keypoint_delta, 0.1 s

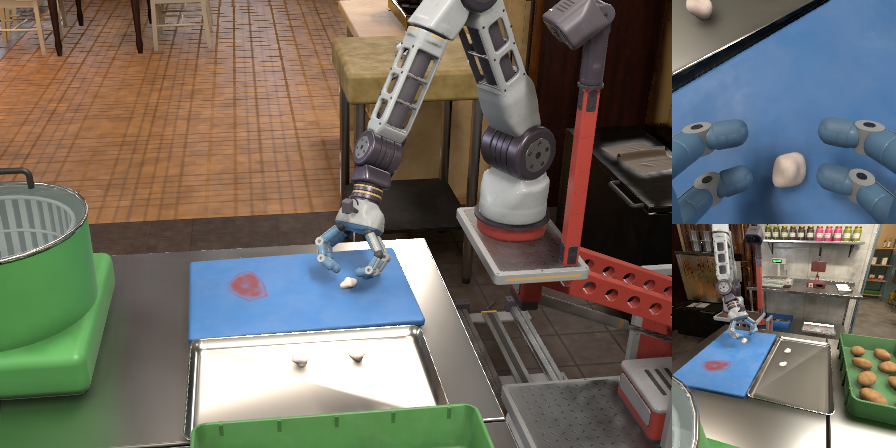R 15 820 1474, -25 81 -53, -90 0 43, 46, tips 18 -31 131, 18 31 131, -18 31 131, -18 -31 130. Camera 1776, 0 43 90, 100 1 0

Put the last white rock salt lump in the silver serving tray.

R498511499t500500500i500500500m500500500r500500500
